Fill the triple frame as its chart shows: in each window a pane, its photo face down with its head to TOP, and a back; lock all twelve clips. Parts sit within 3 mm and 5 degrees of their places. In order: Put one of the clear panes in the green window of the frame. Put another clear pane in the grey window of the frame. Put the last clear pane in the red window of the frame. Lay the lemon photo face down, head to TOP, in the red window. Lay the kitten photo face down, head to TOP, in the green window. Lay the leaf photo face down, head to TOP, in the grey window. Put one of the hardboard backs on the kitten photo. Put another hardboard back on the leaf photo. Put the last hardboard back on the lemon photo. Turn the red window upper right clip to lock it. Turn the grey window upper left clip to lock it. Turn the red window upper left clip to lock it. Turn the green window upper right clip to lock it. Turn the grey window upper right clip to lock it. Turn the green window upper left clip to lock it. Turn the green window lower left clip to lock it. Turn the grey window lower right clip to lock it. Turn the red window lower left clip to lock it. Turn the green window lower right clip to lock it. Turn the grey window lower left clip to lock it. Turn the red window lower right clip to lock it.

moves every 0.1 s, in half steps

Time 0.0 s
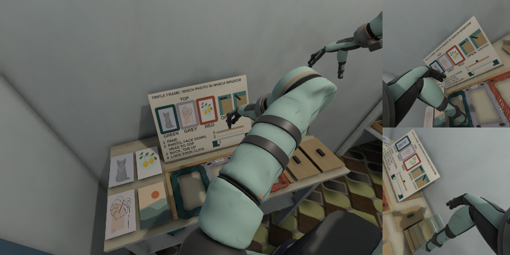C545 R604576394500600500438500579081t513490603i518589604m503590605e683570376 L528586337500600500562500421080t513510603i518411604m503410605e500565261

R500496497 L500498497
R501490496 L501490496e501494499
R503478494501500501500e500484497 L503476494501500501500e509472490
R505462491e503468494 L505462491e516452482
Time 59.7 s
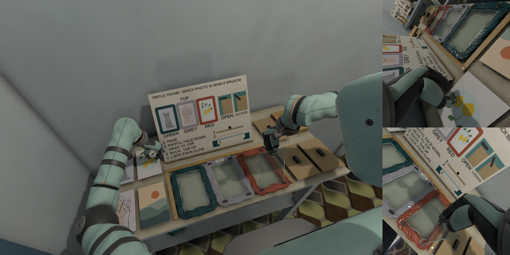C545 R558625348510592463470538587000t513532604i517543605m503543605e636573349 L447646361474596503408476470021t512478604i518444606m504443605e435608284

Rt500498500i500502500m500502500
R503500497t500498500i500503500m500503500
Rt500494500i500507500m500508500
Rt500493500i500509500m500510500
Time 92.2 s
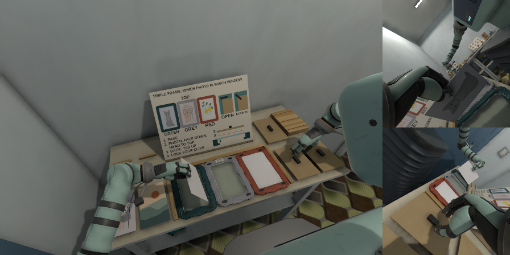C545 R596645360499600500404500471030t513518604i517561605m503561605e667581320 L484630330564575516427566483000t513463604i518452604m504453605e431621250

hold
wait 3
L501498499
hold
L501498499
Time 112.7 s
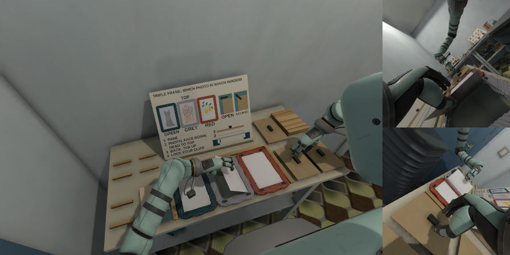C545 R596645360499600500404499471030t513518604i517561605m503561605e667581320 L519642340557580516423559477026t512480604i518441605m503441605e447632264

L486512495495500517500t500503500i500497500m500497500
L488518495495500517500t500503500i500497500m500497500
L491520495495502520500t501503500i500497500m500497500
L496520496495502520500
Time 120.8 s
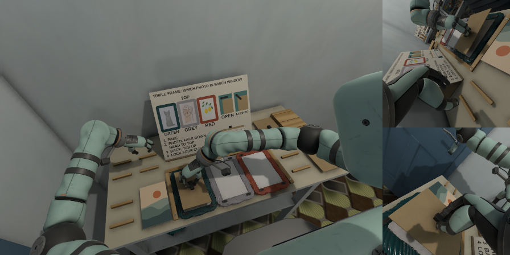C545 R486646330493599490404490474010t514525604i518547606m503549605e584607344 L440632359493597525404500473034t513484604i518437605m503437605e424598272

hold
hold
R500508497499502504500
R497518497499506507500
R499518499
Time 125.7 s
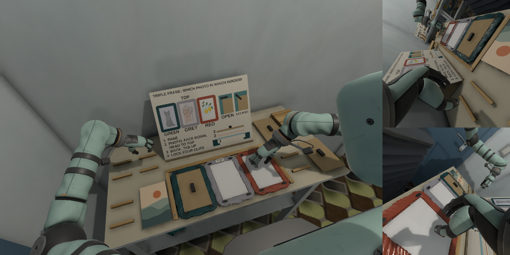C545 R557645350497600500403498474030t512518604i518560605m503561605e647595338 L440632359493597525404500473034t513484604i518437605m503437605e424598272

R608498527
R608498527
R606498526
R608496527
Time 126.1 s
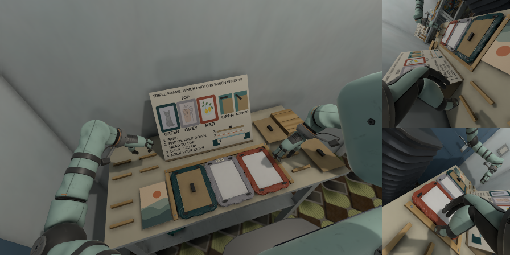C545 R580645356498600500403498474030t512518604i518560605m503561605e661586327 L440632359493597525404500473034t513484604i518437605m503437605e424598272

R608496527500498497500
R606498526
R605498527
R605496527
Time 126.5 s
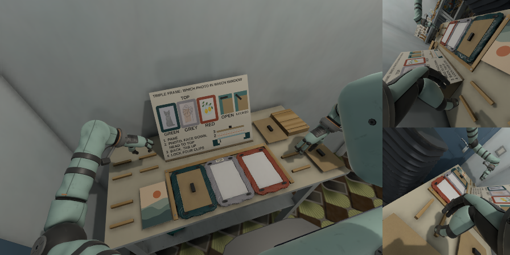C545 R604645362499600500404499473030t512518604i518560605m503561605e669578319 L440632359493597525404500473034t513484604i518437605m503437605e424598272

R602496525
R595498524
R572498516
R544498508500500497500
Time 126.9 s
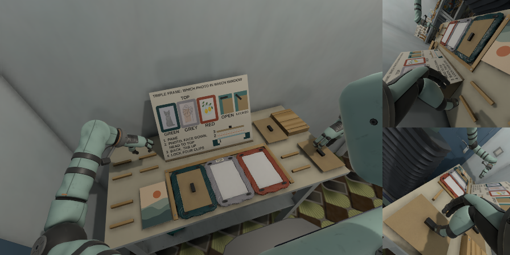C545 R622645367499600500404499473030t512518604i518560605m503561605e671575314 L440632359492597525404500473034t513484604i518437605m503437605e424598272

R520496505
hold
R500498497
hold
hold
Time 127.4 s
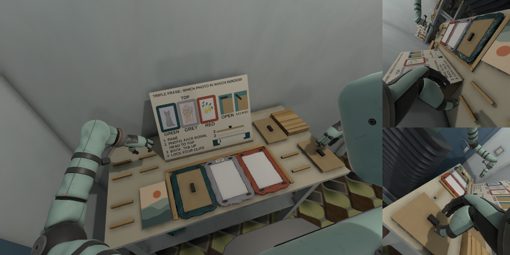C545 R624645367500600500404500473030t512518604i518560605m503561605e671574314 L440632359492597525404500473034t513484604i518437605m503437605e424598272

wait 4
R497496497
hold
hold
hold
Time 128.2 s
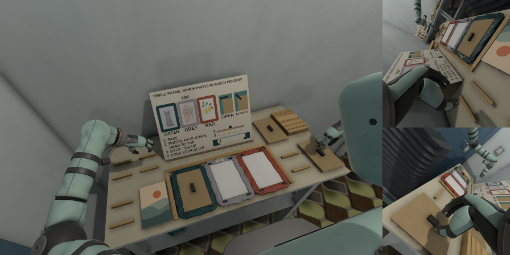C545 R623645367500600500404500473030t512518604i518560605m503561605e671574314 L440632359492597525404500473034t513484604i518437605m503437605e424598272

R495512493501498499500
R491526489
R494530492
R498528496
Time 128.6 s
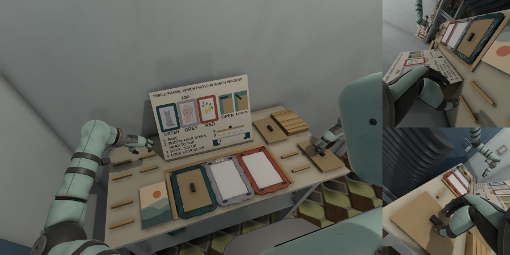C545 R622650366501600500404501472030t512518604i518560605m503561605e671577315 L440632359492597525404500473034t513484604i518437605m503437605e424598272

R500522497
R500514497
hold
hold
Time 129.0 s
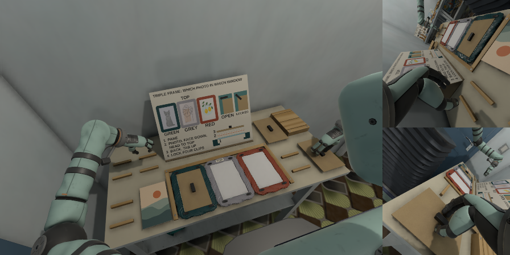C545 R622653366501600500404501472030t512518604i518560605m503561605e671580315 L440632359492597525404500473034t513484604i518437605m503437605e424598272

R499498499t500502500i499498500m500498500
Rt500504500i499496500m500496500
Rt500504500
Rt500504500i500496500m500496500
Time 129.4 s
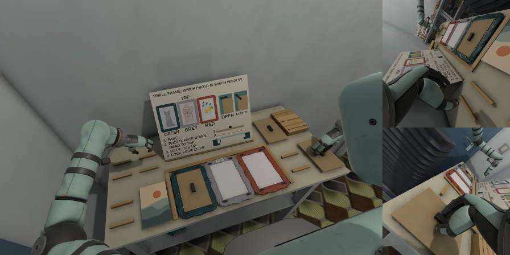C545 R622654366501600500404501472024t513521604i517557605m503557605e671580315 L440632359492597525404500473034t513484604i518437605m503437605e424598272

Rt500504500i500496500m500496500
Rt500504500i500496500m500496500
Ri500496500m500496500
Rt500503500i500496500m500496500
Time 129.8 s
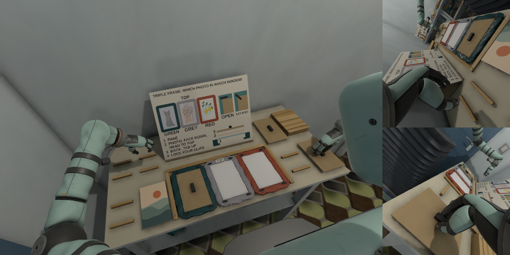C545 R622654366501600500404501472015t513525604i517553605m503553605e671580315 L440632359492597525404500473034t513484604i518437605m503437605e424598272

Rt500504500i500496500m500496500
Ri500496500m500496500
Rt500499500i500495500m500496500
Rt500502500i500499500m501500500
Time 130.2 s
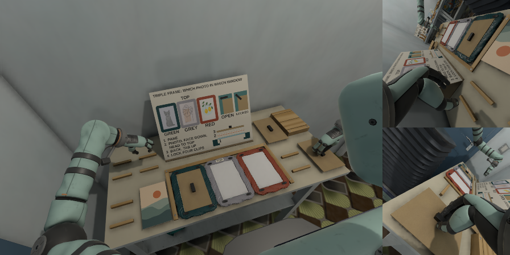C545 R622654366501600500404501472012t513525605i517549606m503550605e671580315 L440632359492597525404500473034t513484604i518437605m503437605e424598272

Rt501507498i500497498m500499499
Rt501511497i500497498
Rt501509497
Rt501509498i500495499m500497499
Ri500494499
Rt500508498
hold
R501496499
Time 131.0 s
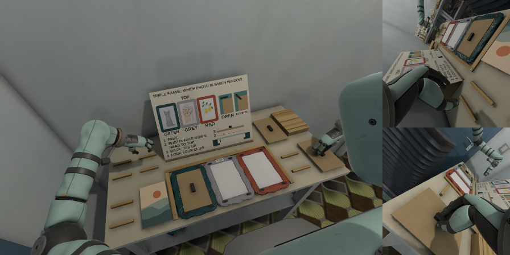C545 R622654366501600500404501472010t513527605i518550606m503550605e671580315 L440632359492597525404500473034t513484604i518437605m503437605e424598272

R501486499
R500474497
R494464495
R484460494
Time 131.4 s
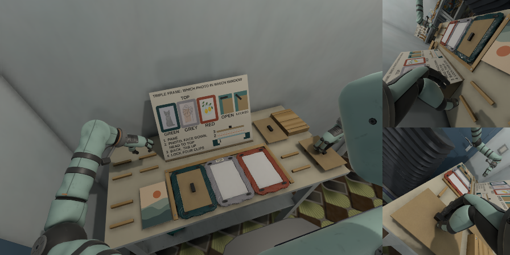C545 R622649366501600500404501473010t513527605i518550606m503550605e671577314 L440632359492597525404500473034t513484604i518437605m503437605e424598272

R463472488499500501500
R438486482
R418494477497500503500
R407498475497500503500
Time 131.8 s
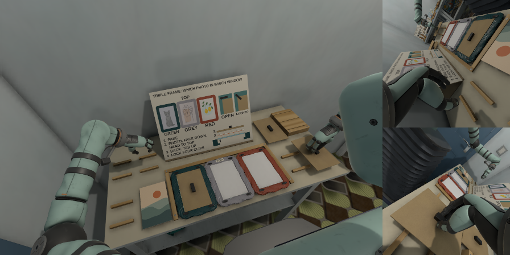C545 R609646363500600499404500473010t513527605i518550606m503550605e670578316 L440632359492597525404500473034t513484604i518437605m503437605e424598272

R401498472497500503500e478526534
R399496471497500503500
R401498472497500503500
R400498474497500503500
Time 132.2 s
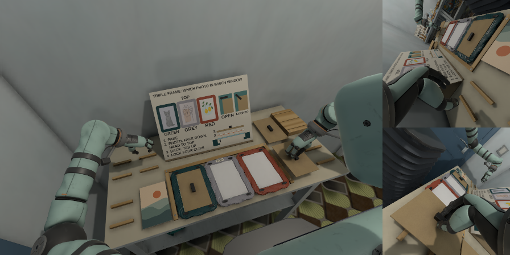C545 R587646357499600497404498472010t513527605i518550606m503550605e664584324 L440632359492597525404500473034t513484604i518437605m503437605e424599272

R401498472496502504500
R401498472
R401498472499500504500
R401496472499500504500
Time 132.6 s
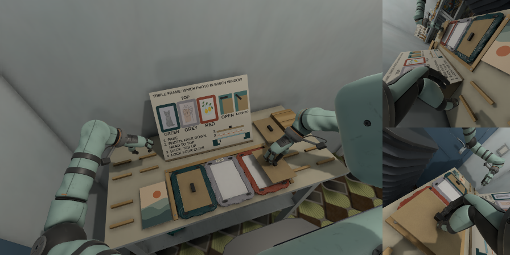C545 R564646351497600494404495473010t513527605i518550606m503550605e653593334 L440632359492597525404499473034t513484604i518437605m503437605e424598272

R401498472497500503500
R401498472497500503500
R402498474497500503500
R404498472497500503500
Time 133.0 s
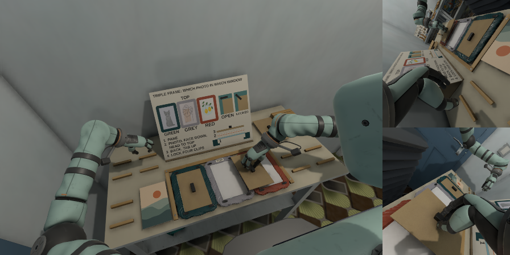C545 R542647345495600492404493473010t513527605i518550606m503550605e637600342 L440632359492597525404500473034t513484604i518437605m503437605e424598272

R407498475497500503500t502508498i499494498
R414498476499502504500
R438498482
R463498488500500503500
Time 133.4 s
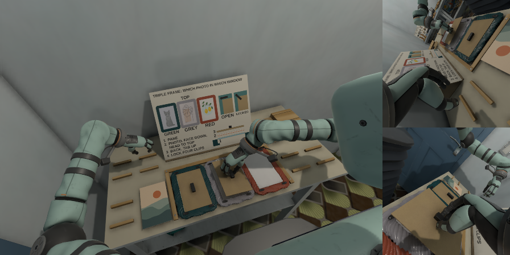C545 R523647341494599490404491474010t513527605i517550606m503550605e621604347 L440632359493597525404500473034t513484604i518437605m503437605e424598272

R484498494
hold
hold
hold
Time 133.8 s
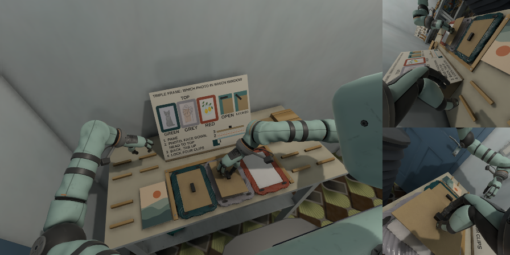C545 R521647340493599490404491473010t513527605i517550606m503550605e618604347 L440632359493597525404500473034t513484604i518437605m503437605e424598272

hold
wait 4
R504496498
Rt500508498
R503498500
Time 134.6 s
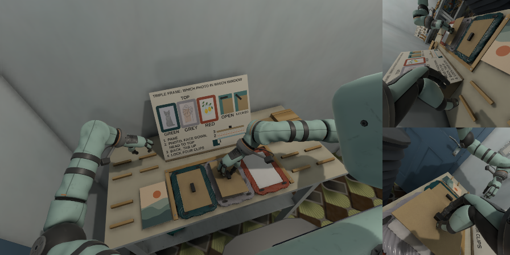C545 R521647340493599490404491473010t513527605i517550606m503550605e619604347 L440632359493597525404500473034t513484604i518437605m503437605e424598272

hold
hold
R501506499496498502500
R500516500493496505500
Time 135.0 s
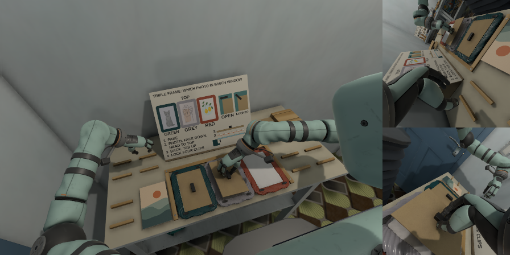C545 R521648340493599489404490473010t513527605i517549606m503550605e619605347 L440632359493597525404500473034t513484604i518437605m503437605e424598272

R500516500
R503512500499498501500
R502508504
R499504507503500500500
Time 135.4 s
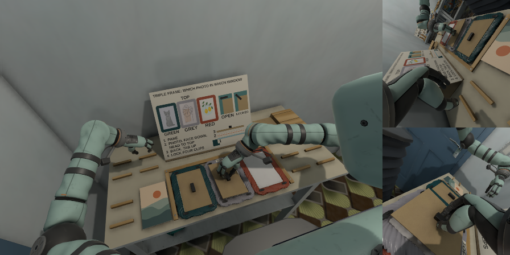C545 R521651341491599486405488472010t513527605i517550606m503550605e618608345 L440632359493597525404500473034t513484604i518437605m503437605e424599272

R500504503509500502500
R506506497514500505500
R511502497511500502500
R515500498504500498500
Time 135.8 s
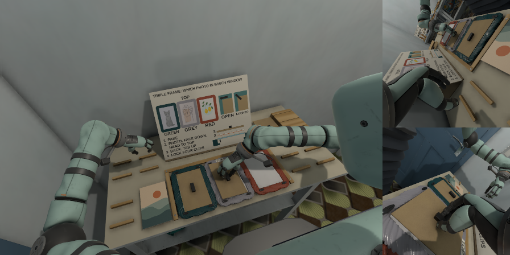C545 R522653341490599494405488471010t513527605i517550606m503550605e620608345 L440632359493597525404500473034t513484604i518437605m503437605e424599272

R510502498504500490500
R501504496505500483500
R498502496504500487500
R498500496t500506498i500495498m500498499
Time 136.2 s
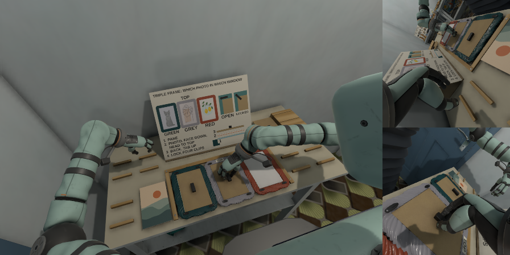C545 R523654341499600497404498471010t513527605i517550606m503550605e617606347 L440632359493597525404500473034t513484604i518437605m503437605e424598272

R500498497t500502500i500498500m500499500
Rt500499500i500501500m500501500
Rt500499500i500502500m500502500
Rt500498500i500502500m500503500
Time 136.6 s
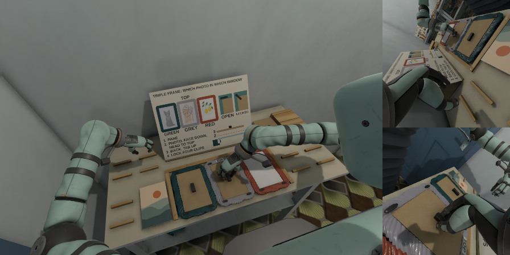C545 R522654341499600497404498470012t513526605i517551606m503551605e617606347 L440632359493597525404500473034t513484604i518437605m503437605e424599272

Rt500498500i500503500m500503500
Rt500494500i500507500m500505500
Rt500494500i500506500
Rt500494500i500504500
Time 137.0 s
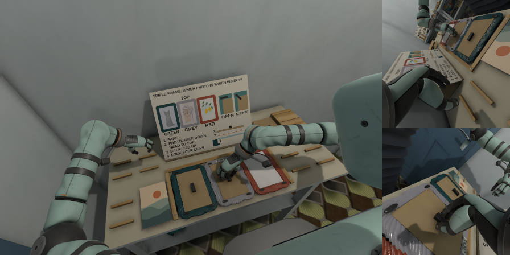C545 R522654341499600497405498470021t513523605i517556606m503556605e617606347 L440632359493597525404500473034t513484604i518437605m503437605e424599272

hold
hold
hold
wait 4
R503480500
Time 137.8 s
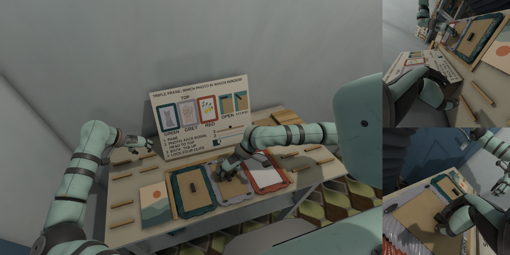C545 R522654341499600497405498470025t513520604i517558606m503557605e617606347 L440632359493597525404500473034t513484604i518437605m503437605e424599272

R507462501t500496499i500502499m500503500
R522460509t500498500i500503500m500504500
R542466522501502501500t500499500i500503500
R567478536504502501500
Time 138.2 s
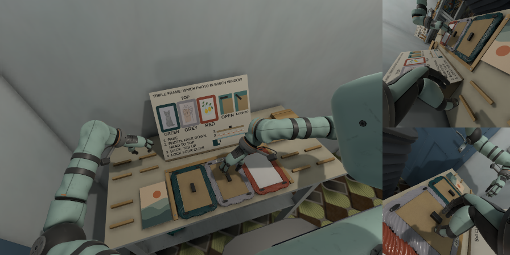C545 R527646344498600498404498471030t513517604i517560606m503560605e622601348 L440632359493597525404500473034t513484604i518437605m503437605e424599272

R584488547507500501500
R592490554507500501500
R595492553506500500500
R595492553506500500500
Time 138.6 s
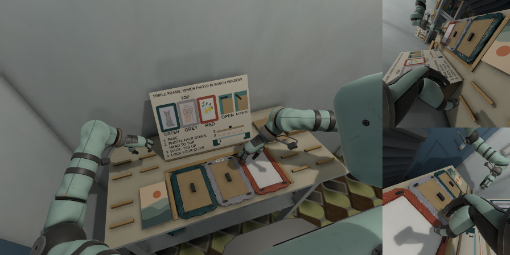C545 R546644355497600503404498471030t513518604i517561606m503561605e639595343 L440632359493597525404500473034t513484604i518437605m503437605e424599272

R592492554507502501500
R592492554507502501500
R592492556507500501500
R584494565507500501500
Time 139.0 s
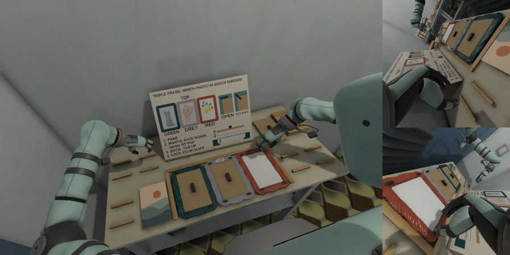C545 R567643368496600508404498472030t513518604i517561606m503561605e652590336 L440632359493597525404500473034t513484604i518437605m503437605e424599272

R574496576508502500500
R560500589508502500500
R542504597510502501500
R526504599510502501500
